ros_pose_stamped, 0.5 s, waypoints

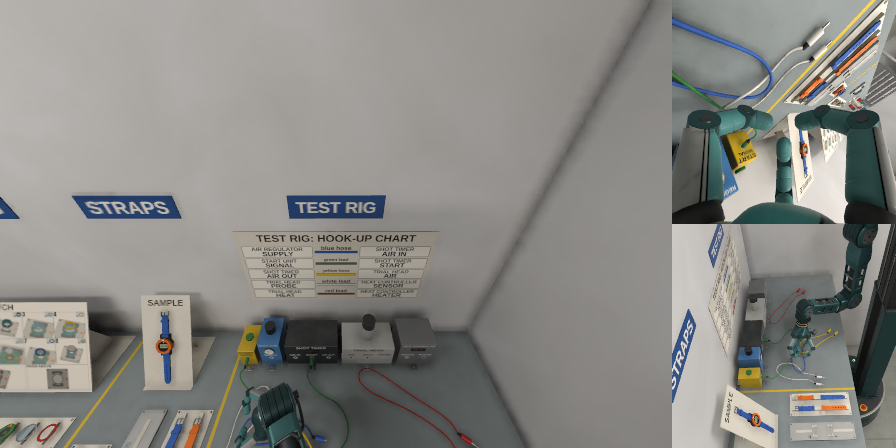R 333 237 896, 9 72 -69, -18 69 70, 29, tips 0 -23 137, 19 11 136, -20 11 137. Base. Head 0 33. Camera 119 0 1668, 84 0 -55, 0 -100 0
pose: {position: {x: 0.3326, y: 0.2375, z: 0.8959}, orientation: {x: -0.067, y: 0.917, z: 0.387, w: 0.075}}
gripper: {position: 0.0285}
thumb: {thumb_x: 0.0000, thumb_y: -0.0228, thumb_z: 0.1366}
index: {index_x: 0.0194, index_y: 0.0112, index_z: 0.1363}
middle: {middle_x: -0.0195, middle_y: 0.0113, middle_z: 0.1366}
base: {forward: 0.0000, left: 0.0000, turn_left: 0.000}
head: {pan: -0.001, tilt: 0.579}

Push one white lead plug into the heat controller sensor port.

pose: {position: {x: 0.3088, y: 0.2684, z: 0.8894}, orientation: {x: -0.245, y: 0.895, z: 0.372, w: 0.016}}
gripper: {position: 0.0283}
thumb: {thumb_x: 0.0000, thumb_y: -0.0227, thumb_z: 0.1366}
index: {index_x: 0.0197, index_y: 0.0110, index_z: 0.1369}
middle: {middle_x: -0.0199, middle_y: 0.0121, middle_z: 0.1373}
